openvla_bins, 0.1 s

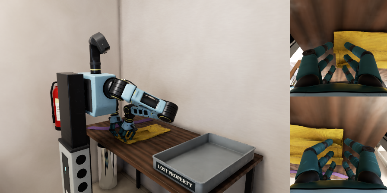R -126 282 1348, -15 91 39, -76 15 -63, 26, tips 18 -21 131, 19 21 131, -19 22 131, -19 -21 131. L -193 268 1424, 18 98 0, 77 -14 62, 27, tips 18 21 131, 19 -21 131, -19 -22 131, -19 22 131. Base. Camera 562, 0 -98 -18

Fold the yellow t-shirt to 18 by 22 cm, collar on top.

128 128 128 128 128 128 60 128 128 128 128 128 128 128 128 128 128 128 128 128 128 128 128 128 128 62 128 128 128 128 128 128 128 128 128 128 128 128 128 128 128
